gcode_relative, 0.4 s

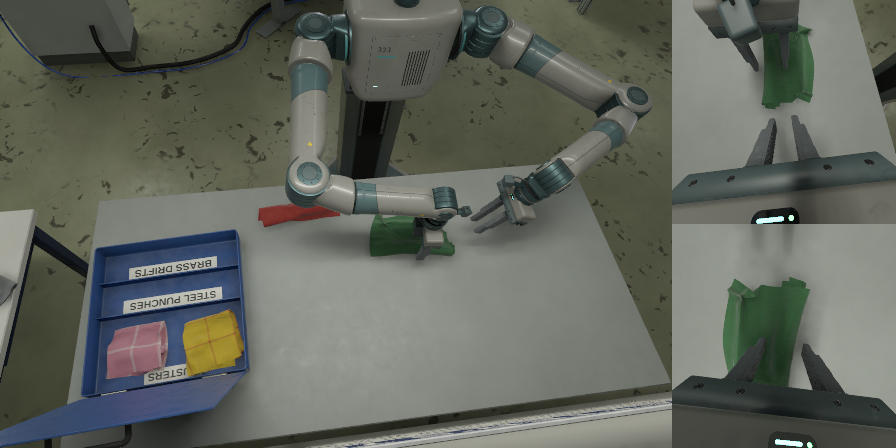R 557 33 908, 0 -1 -100, 100 -9 0, 67. L 537 199 981, 0 -42 -91, -100 -1 0, 29. Base. Camera 1030 -316 2045, -45 8 -89, 11 99 4

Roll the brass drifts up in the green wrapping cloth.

T1 G91 G1 X0.6 Y0.5 Z-9.6
